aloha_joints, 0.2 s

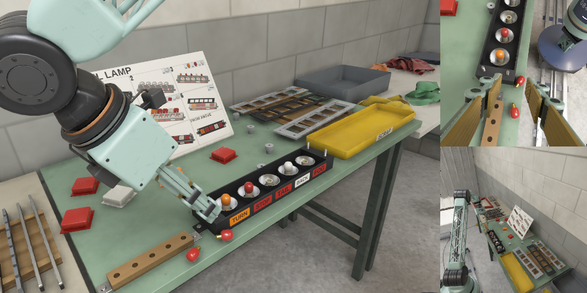R joints -23 45 81 -15 84 -23, 744 203 104, -34 -43 -84, -78 63 0, 46. Torso joints 25. Base. Camera 606 619 444, 19 -86 -46, -98 -19 -5
[-0.396, 0.790, 1.408, -0.264, 1.470, -0.396, 0.26, 0.025, 0.000, 0.000, 0.000]

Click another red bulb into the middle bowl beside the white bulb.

[-0.454, 0.846, 1.343, -0.354, 1.563, -0.460, 0.28, 0.025, 0.000, 0.000, 0.000]
